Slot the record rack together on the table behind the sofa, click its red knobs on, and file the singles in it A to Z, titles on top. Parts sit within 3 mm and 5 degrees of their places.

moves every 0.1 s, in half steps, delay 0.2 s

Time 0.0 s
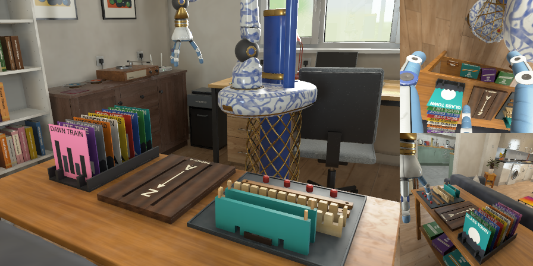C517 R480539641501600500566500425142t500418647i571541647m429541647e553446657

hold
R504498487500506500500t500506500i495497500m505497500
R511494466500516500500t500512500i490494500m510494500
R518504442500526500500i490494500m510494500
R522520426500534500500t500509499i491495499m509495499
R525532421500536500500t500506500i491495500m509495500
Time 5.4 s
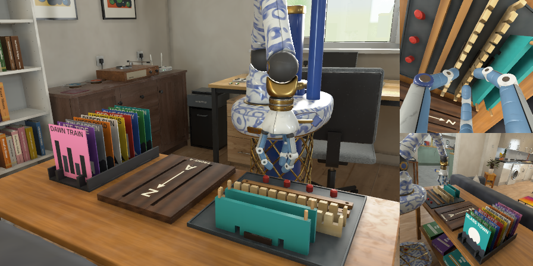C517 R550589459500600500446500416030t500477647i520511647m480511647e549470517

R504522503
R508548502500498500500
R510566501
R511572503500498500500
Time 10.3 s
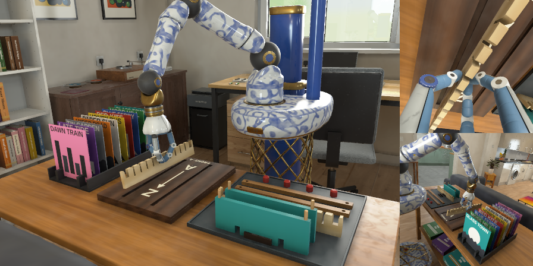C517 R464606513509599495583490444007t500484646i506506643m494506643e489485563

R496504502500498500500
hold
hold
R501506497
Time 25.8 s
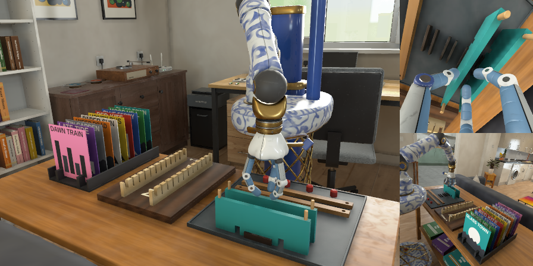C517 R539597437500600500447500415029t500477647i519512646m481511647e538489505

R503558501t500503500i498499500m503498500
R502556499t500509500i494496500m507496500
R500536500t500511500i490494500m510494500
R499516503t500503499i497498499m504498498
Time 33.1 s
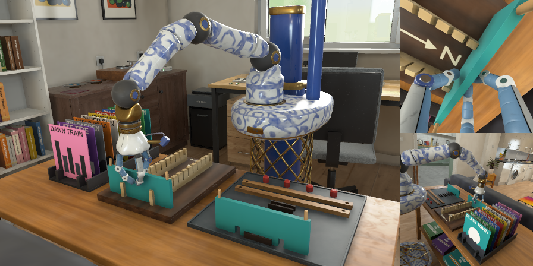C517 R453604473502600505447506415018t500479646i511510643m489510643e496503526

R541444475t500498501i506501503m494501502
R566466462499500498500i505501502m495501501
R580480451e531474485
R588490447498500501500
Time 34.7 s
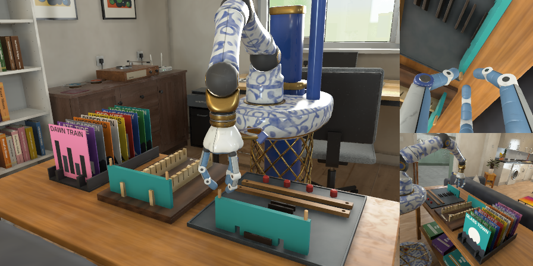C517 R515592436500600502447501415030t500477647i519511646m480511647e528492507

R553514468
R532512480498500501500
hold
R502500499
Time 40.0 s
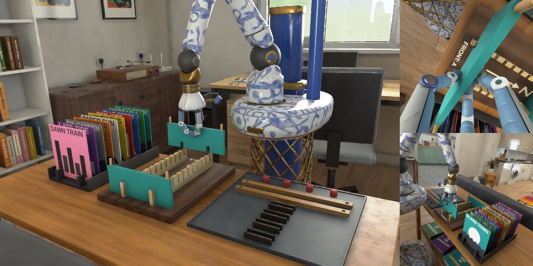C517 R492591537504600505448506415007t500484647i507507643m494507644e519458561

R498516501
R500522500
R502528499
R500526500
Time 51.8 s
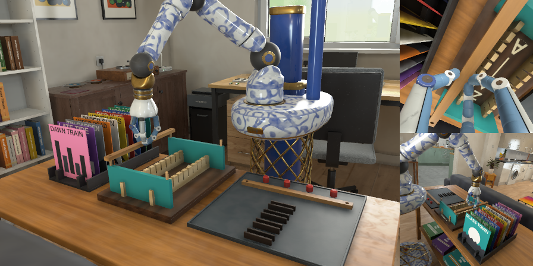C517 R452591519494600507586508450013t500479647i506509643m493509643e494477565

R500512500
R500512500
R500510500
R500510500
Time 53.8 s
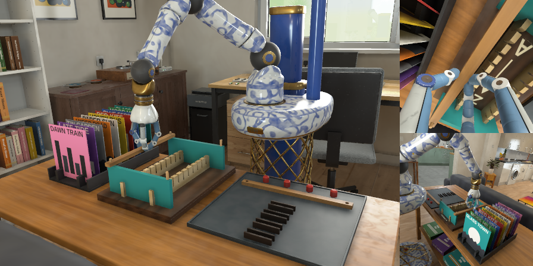C517 R452596519494600507586508450015t500477648i506510644m492510644e493480564

Rt500498499i503501500m497501500
Rt500496499i511503501m490503501
Rt500497499i512502502m489502502
Rt500500499m491502502
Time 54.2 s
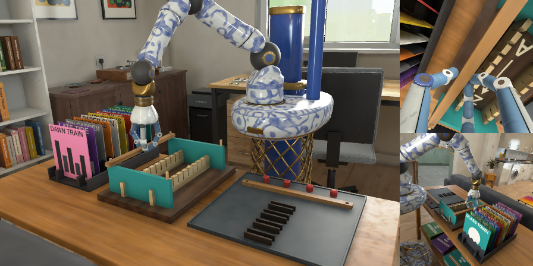C517 R452596519494600507586508450020t500475647i508511644m490511644e493480564

Rt500502500i506500502m495501502
Rm497500501
R500496500i502500501m498500501
R500494500
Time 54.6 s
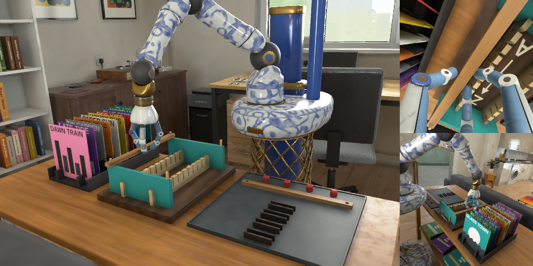C517 R452596519494600507586508450032t500474647i520512646m480513646e492480564

R500494500
R500488500i501500500
R500476500
R518470495500506500500
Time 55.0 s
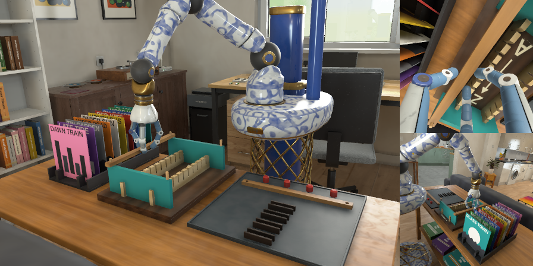C517 R452595519494600507586508450033t500475647i521512646m479513647e493479564

R544470485497520499500
R571478475497530499500
R587494471497534499500
R592506468497536499500
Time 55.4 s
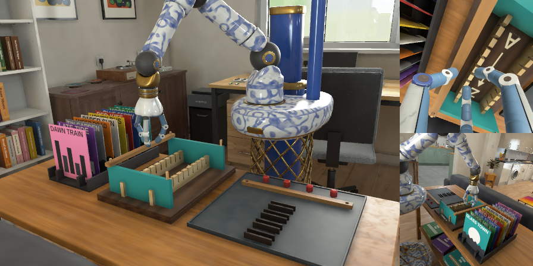C517 R458589517495600506581508441034t500475647i521512646m479513647e497474564

R594510467499538498500
R595512469499538498500
R596516468497536499500
R594516467497536499500
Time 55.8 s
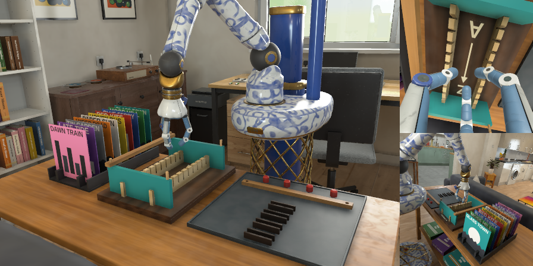C517 R481591509496600506559507419034t500475647i521512646m479513647e508467554

R592518468497538499500
R592520468497538499500
R592520468496536497500
R594520467496538497500
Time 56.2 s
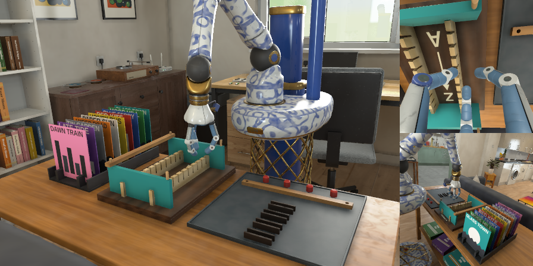C517 R502595502497600505534505406034t500475647i521512646m479513647e516465544

R592522468497538499500e538506452
R594522467497538499500
R592522468497536499500
R593524470497536499500
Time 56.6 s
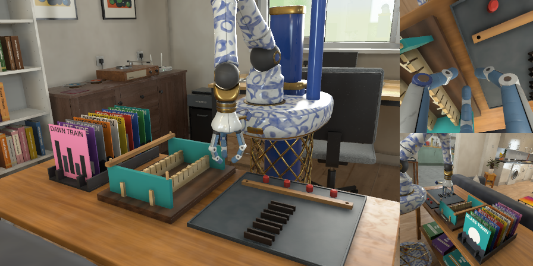C517 R522600495499600503506503400034t500475647i521512646m479513647e526466533

R593526470497538499500
R590526469497538499500
R592526468497536499500
R590526469497536499500
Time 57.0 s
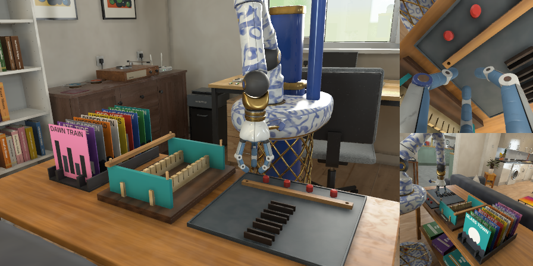C517 R540605490499600502481502402034t500475647i521512646m479513647e536468524

R587528471496536497500
R572526474497530499500
R554522482497522499500
R533514489497514499500
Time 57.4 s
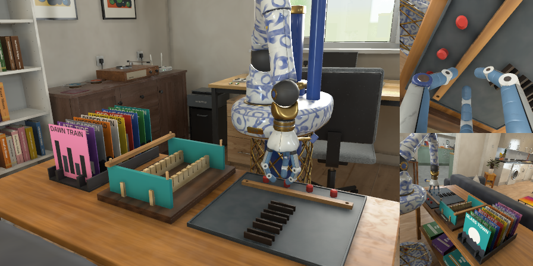C517 R560611483500600501455500411034t500475647i521512646m479513647e551473515

R511506496
hold
hold
R498516501
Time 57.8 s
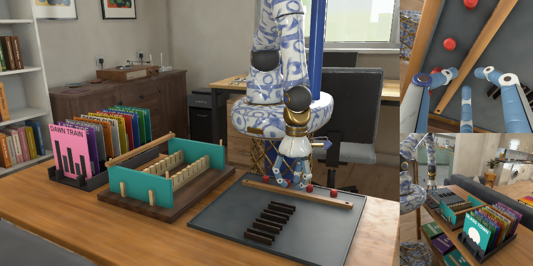C517 R566614481500600500448499415034t500475647i521512646m479513647e558476511

R498534501501500497500t500503500i498499500m502498500
R500534500t500506500i493496500m507496500
R500522500500500500500i491495500m508495500
R501510502t500506500i496498500m504497500
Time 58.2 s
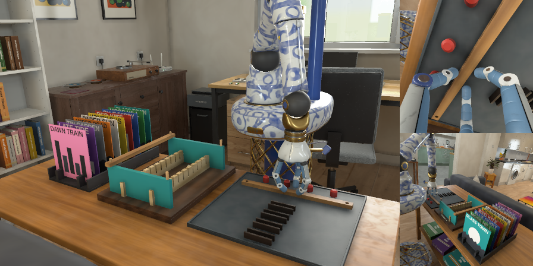C517 R565618481501600500448500415032t500476647i521512646m479512647e558478509

Rt500501499i500499499m504496499
Rt500509496i494494496m507494496
Rt500515493i485489491m515489491
Rt500521490i479486487m520487487
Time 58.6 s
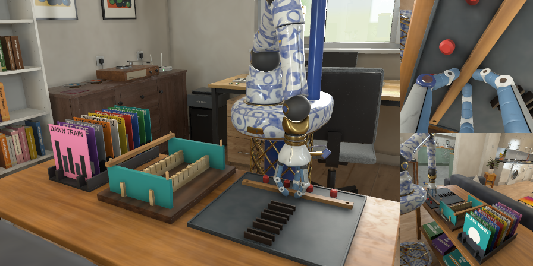C517 R566620481500600500448500415024t500478647i516511646m485510647e559481507

Ri483487489m516487489
R500498500i487488491m513488490
R500488500
R498476501500498500500
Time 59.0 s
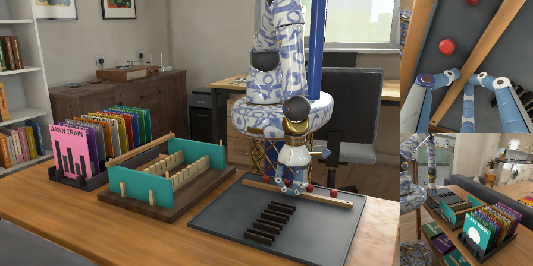C517 R565620481500600500448500415013t500479647i507509643m494509643e559481507

R488466502500488500500
R472460504502474499500
R462458505502468499500
R454460507501466502500
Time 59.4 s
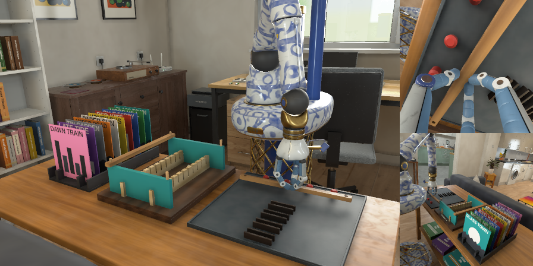C517 R564615481500600500454500411013t500479647i506509643m494509643e557477510

R448462510501462502500
R446464509503462501500
R445466507503464501500
R445468507503464501500
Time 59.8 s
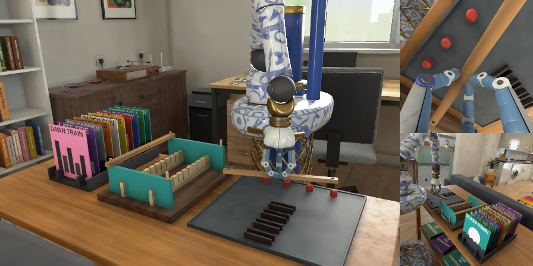C517 R553606483500600501480501402013t500479647i506509643m494509643e547471517

R444470510502464499500
R443472508502464499500
R443474508503464501500
R443472508503464501500
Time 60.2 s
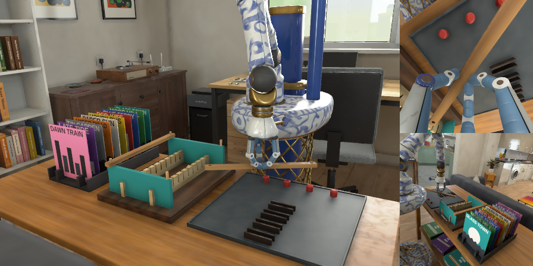C517 R539598485500600502511502401013t500479647i506509643m494509643e534467527

R443472508501464502500
R443476508501464502500
R441476509503462501500
R440476510502464499500
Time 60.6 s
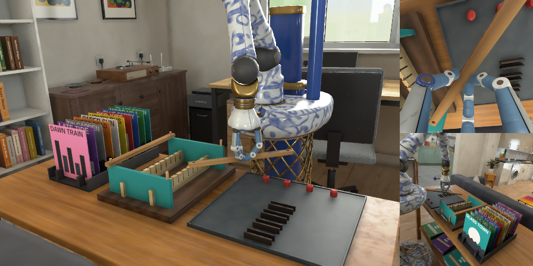C517 R527593487498600503537503407013t500479647i506509643m494509643e527465534

R441478509502464499500
R441482509501464502500
R440484510501464502500e468504529
R438484511503464501500
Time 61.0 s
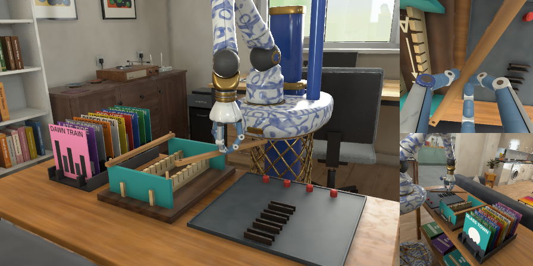C517 R513588489498600504562504421013t500479647i506509643m494509643e520464541

R440490510503464501500
R445498507501468502500
R457504505500474500500
R473510505500482500500
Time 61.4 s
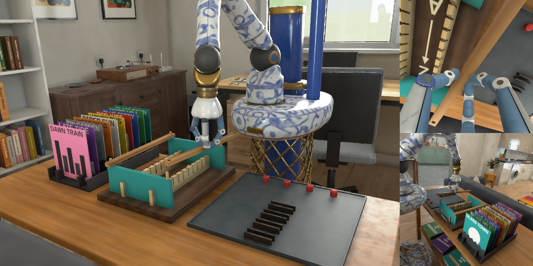C517 R500586491496600504580505440013t500479647i506509643m494509643e513466546

R488508502501490502500
hold
hold
hold
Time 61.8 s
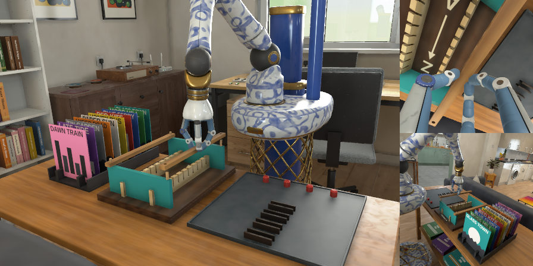C517 R496587491496600504585506448013t500479647i506509643m494509643e510468546

R501504502
R503508501503500501500
hold
hold
hold
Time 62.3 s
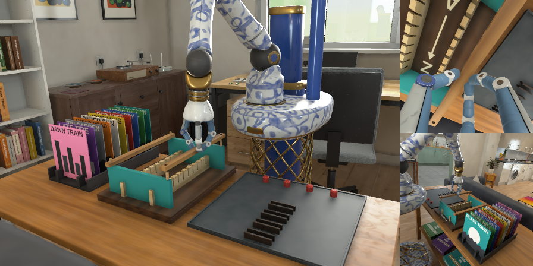C517 R497589492495600505585507448013t500479647i506509643m494509643e510469545

hold
R501502502
hold
R500506500
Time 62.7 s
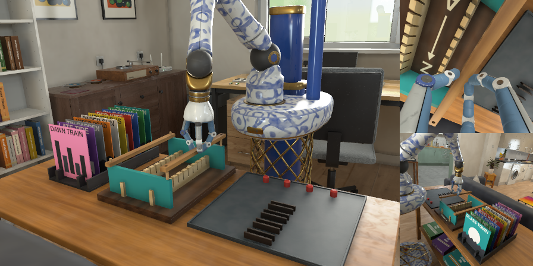C517 R497589492495600505585507448013t500479647i506509643m494509643e510469545

R500510500
R500510500
R500510500
R500512500
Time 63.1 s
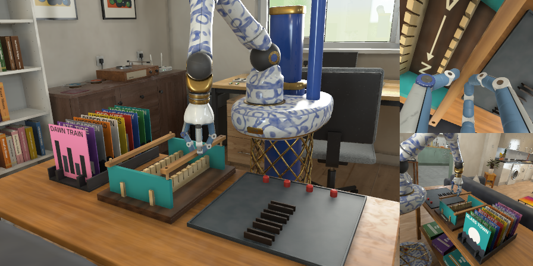C517 R497590492495600505585507448013t500479647i506509643m494509643e510469545

R500510500
R501510502
R500510500
R500510500
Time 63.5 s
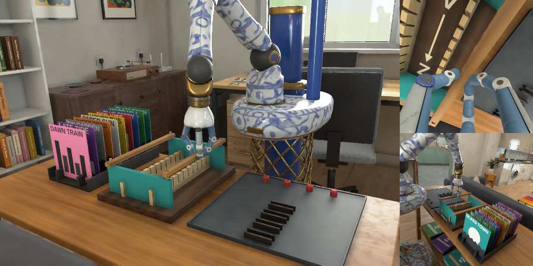C517 R497593492495600505585507448013t500479647i506509643m494509643e509471543

R500512500
R498510501
R500500500
R499496498
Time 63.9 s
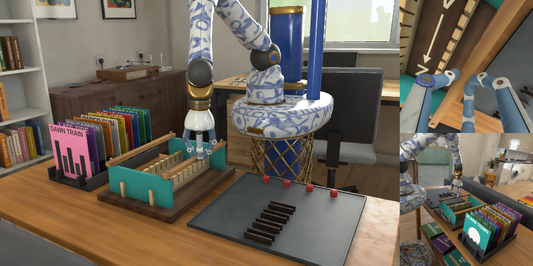C517 R497595492495600506585507448013t500479647i506510643m494509643e509472542

hold
hold
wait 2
R499504498
R500508500t500519491i489490491m511490491
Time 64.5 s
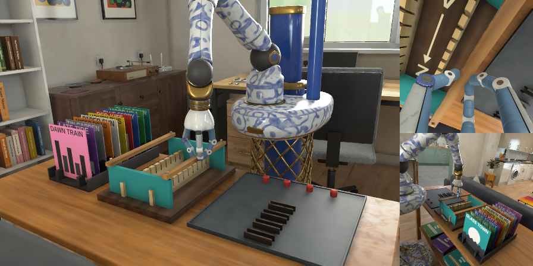C517 R497595492495600506585507448013t500479647i506510643m494509643e509471542

R499508498t500514493i494493495m506493495
Rt500504498i506500501m494500501
Rt500496500i513504504m487504504
R501502502t500495500i515505504m485505504
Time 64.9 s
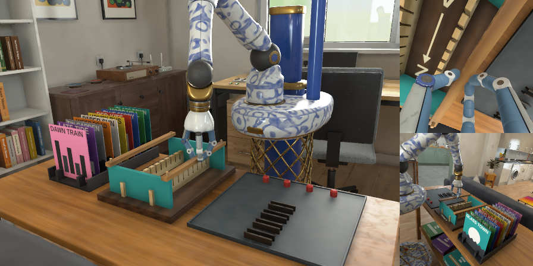C517 R497596492495600506585507448014t500479646i507510643m493510643e508472542

Ri515504504m485504504
Ri509500501m491501501
R500500500i503499500m497499500
hold
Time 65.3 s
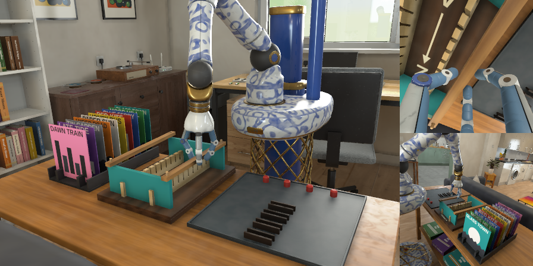C517 R497596492495600505585507448036t500474646i522514647m478514647e508472542

R500498500t500501500i498499500m502499500
R500496500m501499500
R500494500
R500490500
R500482500
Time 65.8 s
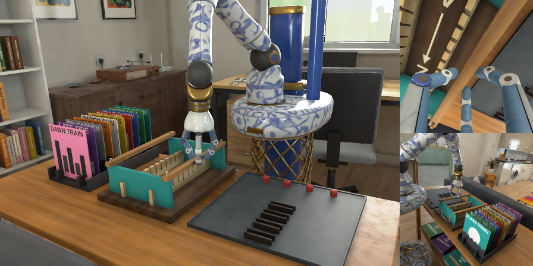C517 R497596492495600505585507448034t500475646i522512647m478513647e508472542

R505476502
R527480508499512498500t500504499i495497498m505497498
R552490515499524498500t500501500i499499500m502499500
R569506517497530499500t500504499i495497498m506497498
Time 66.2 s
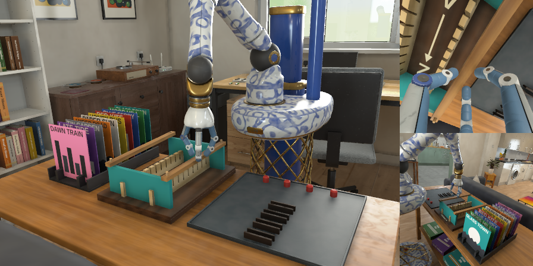C517 R498592492496600505585507447034t500475646i521512647m478513647e511469544

R580520520496532497500t500499501i501501501m499501501
R582528521496534497500
R580532520499534498500
R580534520499534498500
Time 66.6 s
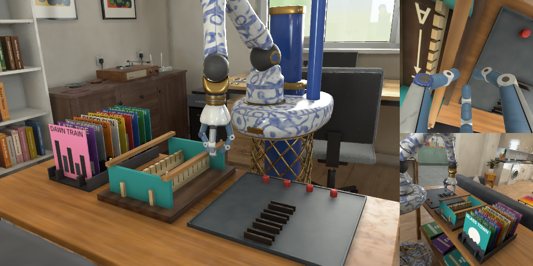C517 R511593496497600504573505431026t500478646i518510645m482511646e517465542

R578536521496534497500
R578536521496534497500
R578536521497534499500
R574536519497532499500
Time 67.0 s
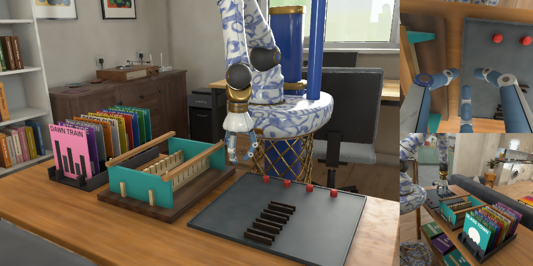C517 R531602501499600502550502413030t500477647i520512647m480512647e530465531

R569536517496530497500
R552530512499524498500
R534520509499516498500
R517510507
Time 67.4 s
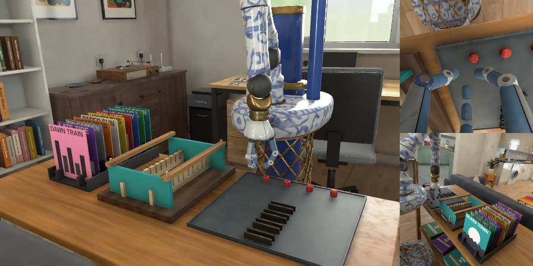C517 R546610505500600500528500404031t500477647i520512647m480512647e545468521

R505502502500502500500
R500500500
hold
R500504500
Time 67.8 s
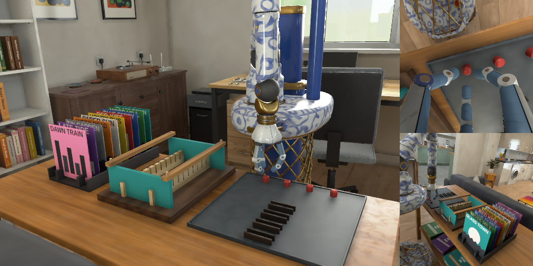C517 R550612506500600500523500403031t500477647i520512647m480512647e548469519

R500520500
R500536500t500503500i498498500m502498500
R502536499t500506500i496497500m504497500
R502524499
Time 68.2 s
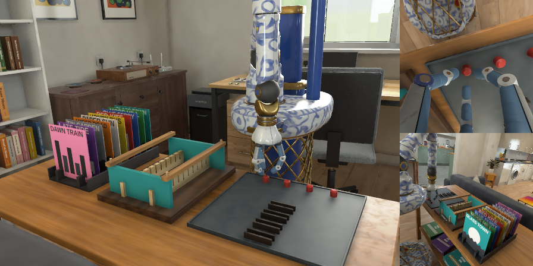C517 R550614506500600500523500403031t500477647i520512647m480512647e549470517

R500510500t500506500i495498500m505498500
Rt500505500i495498500m505498500
Rt500502499i498499499m502499499
Rt500506497i493496496m507496496
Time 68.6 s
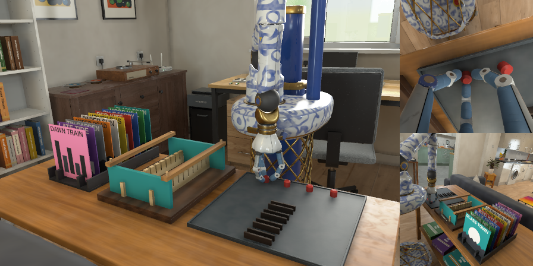C517 R550619506500600500523500403019t500483647i515509647m484509647e552475512

Rt500510494i487492492m513492492
Rt500512494i485491491m515491491
R500498500t500512494
R500488500m515492492
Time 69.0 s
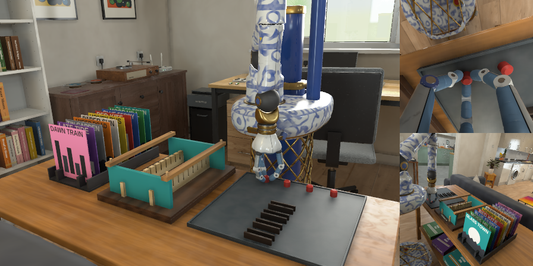C517 R550619506500600500523500403016t500485646i514508646m486508646e552475512

R498476501500504500500
R488462507500512500500
R477448513500522500500
R466442521500530500500
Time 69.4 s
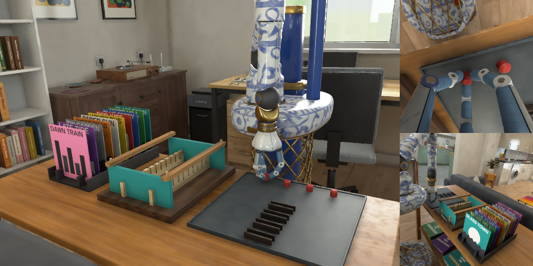C517 R550617506500600500522500402015t500486646i513508646m486508646e551473514

R456442524500532500500
R451444527500534500500
R451448527500532500500
R449450528502532499500
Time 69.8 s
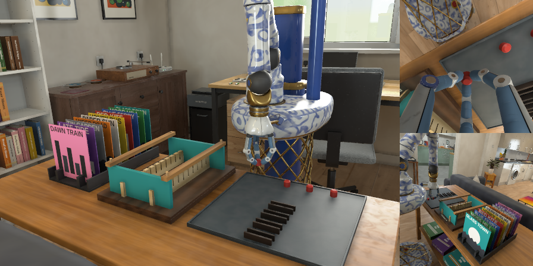C517 R543605510500600499501499400015t500486646i514508646m486508646e542462529

R445450528502534499500
R444454531500534500500
R444456531500532500500
R446464530500530500500
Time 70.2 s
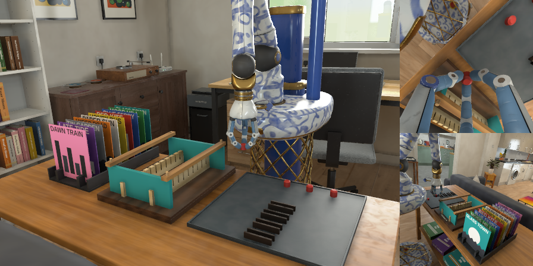C517 R530592517500600499473500404015t500486646i514508646m486508646e536453550

R446472527500528500500
R455488522501522502500
R470504516503516501500
R486506508
